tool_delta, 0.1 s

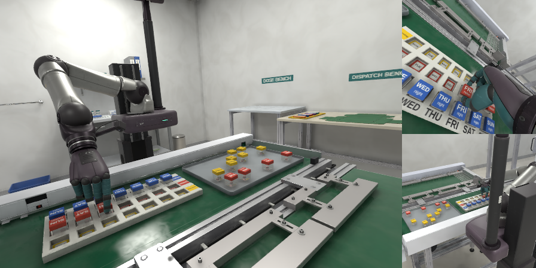R -253 247 441, 0 100 0, 59 0 -81, 18, tips 15 25 124, 15 71 125, 6 45 63, -10 42 56, -22 41 51. Base. Camera 286, -2 21 98, 100 8 0

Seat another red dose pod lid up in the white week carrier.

R500500499500500500504t500496501i500500500m500499500r500500500l500500500 B500500500
